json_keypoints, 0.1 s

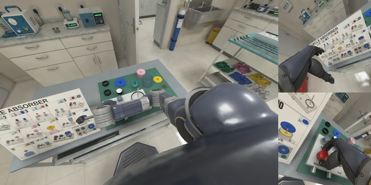R 392 0 89, 0 1 -100, 97 -25 0, 35, tips 15 22 124, 24 72 125, 6 72 125, -10 43 56, -22 42 51. L 319 371 309, 0 0 -100, -100 0 0, 96, tips 15 12 123, 21 -106 124, 4 -106 125, -13 -107 122, -28 -104 102. Base. Head -30 54. Camera 96 -35 630, 51 -30 -81, -50 -86 0
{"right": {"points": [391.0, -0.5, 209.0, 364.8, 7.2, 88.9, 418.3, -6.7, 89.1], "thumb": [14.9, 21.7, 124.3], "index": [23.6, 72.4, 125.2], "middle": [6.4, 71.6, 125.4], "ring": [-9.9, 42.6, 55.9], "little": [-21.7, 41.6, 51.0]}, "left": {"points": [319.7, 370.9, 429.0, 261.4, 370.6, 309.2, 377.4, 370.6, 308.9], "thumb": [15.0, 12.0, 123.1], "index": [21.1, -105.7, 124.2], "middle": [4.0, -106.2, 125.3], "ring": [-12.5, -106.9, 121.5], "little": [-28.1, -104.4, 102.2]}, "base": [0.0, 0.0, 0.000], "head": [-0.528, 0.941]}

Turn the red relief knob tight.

{"right": {"points": [391.7, -0.2, 210.6, 365.2, 5.2, 90.6, 418.1, -5.7, 90.6], "thumb": [14.9, 21.1, 124.3], "index": [23.7, 72.5, 125.2], "middle": [6.4, 72.1, 125.5], "ring": [-10.0, 42.9, 55.7], "little": [-21.0, 40.7, 51.7]}, "left": {"points": [319.5, 371.0, 429.0, 261.3, 370.7, 309.1, 377.3, 370.7, 308.9]}, "base": [-0.1, -0.1, 0.000]}
